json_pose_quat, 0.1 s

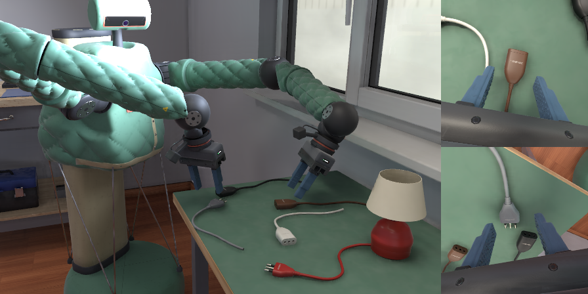R 676 -352 880, 7 23 -97, -100 2 -7, 56. L 871 -236 873, -39 -29 -87, -60 80 0, 56. Camera 1217 -1206 1306, -48 82 -30, 86 51 0
{"right": {"position": [0.676, -0.352, 0.880], "rotation": [0.106, -0.699, 0.705, 0.056], "gripper": 0.056}, "left": {"position": [0.871, -0.236, 0.873], "rotation": [0.241, 0.308, -0.917, 0.080], "gripper": 0.056}}

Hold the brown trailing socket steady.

{"right": {"position": [0.677, -0.353, 0.881], "rotation": [0.086, -0.696, 0.708, 0.084]}, "left": {"position": [0.871, -0.235, 0.873], "rotation": [0.239, 0.309, -0.917, 0.080]}}
